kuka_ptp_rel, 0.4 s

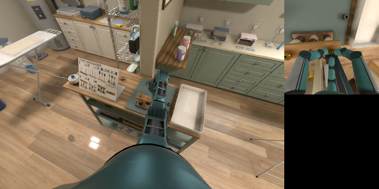R joints 5 44 56 20 -81 131, 620 -36 183, -15 -16 -98, -70 -68 22, 19, tips 0 -20 151, 15 9 150, -14 8 150. Torso joints 841. Base. Camera 106 9 888, 60 7 -79, 12 -99 0

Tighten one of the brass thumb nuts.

PTP_REL {A1 0.35, A2 6.36, A3 -12.90, A4 5.20, A5 -16.02, A6 -46.59}
GRIP(36.0)
SET_index({index_x 1.1, index_y 0.8, index_z 0.4})
SET_middle({middle_x -1.2, middle_y 0.9, middle_z 0.2})
